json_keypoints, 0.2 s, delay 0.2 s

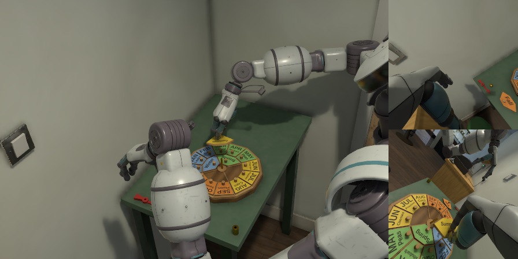R 682 -264 156, 26 9 -96, -2 100 9, 0, tips 21 43 153, 24 71 155, 9 56 79. L 673 188 315, 0 0 -100, -100 0 0, 119, tips 21 14 152, 30 -130 154, 6 -130 154. Base. Camera 45 870 1205, 43 -66 -62, -86 -50 -8
{"right": {"points": [651.4, -274.4, 271.1, 682.7, -273.5, 154.8, 682.3, -253.6, 156.6], "thumb": [21.1, 42.8, 152.7], "index": [24.3, 71.0, 154.6], "middle": [8.7, 55.6, 78.9]}, "left": {"points": [673.3, 188.2, 435.3, 603.8, 188.2, 315.3, 742.8, 188.2, 315.3], "thumb": [21.4, 13.5, 151.9], "index": [29.9, -129.6, 153.6], "middle": [5.8, -130.1, 154.5]}, "base": [0.0, 0.0, 0.000]}

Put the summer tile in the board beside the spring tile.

{"right": {"points": [616.4, -253.4, 268.0, 639.9, -238.3, 150.8, 630.7, -220.6, 153.0], "thumb": [23.0, 54.8, 149.4], "index": [26.2, 58.6, 150.7], "middle": [8.7, 55.6, 78.7]}, "left": {"points": [673.6, 188.2, 434.8, 604.1, 188.2, 314.8, 743.1, 188.2, 314.8]}, "base": [0.0, 0.1, 0.000]}
